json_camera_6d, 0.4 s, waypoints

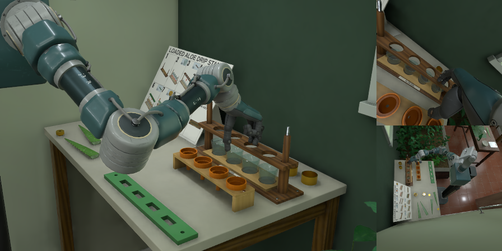R 142 47 1190, -1 94 35, 84 -19 51, 72, tips 15 3 125, 24 90 126, 6 90 125, -10 41 65, -22 40 58. Base. Camera 595, 1 -94 -35
{"arm": {"position": [0.142, 0.047, 1.190], "rotation": [-0.547, -0.296, 0.783, 0.837, -0.187, 0.514], "gripper": 0.072, "thumb": [0.015, 0.003, 0.125], "index": [0.024, 0.090, 0.126], "middle": [0.006, 0.090, 0.125], "ring": [-0.010, 0.041, 0.065], "little": [-0.022, 0.040, 0.058]}, "base": [0.000, 0.000, 0.000]}

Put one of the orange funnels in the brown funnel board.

{"arm": {"position": [0.127, 0.092, 1.127], "rotation": [-0.554, -0.293, 0.779, 0.832, -0.178, 0.525], "gripper": 0.072, "thumb": [0.015, 0.004, 0.125], "index": [0.023, 0.090, 0.126], "middle": [0.006, 0.090, 0.125], "ring": [-0.010, 0.040, 0.066], "little": [-0.021, 0.039, 0.060]}, "base": [0.000, 0.000, 0.001]}
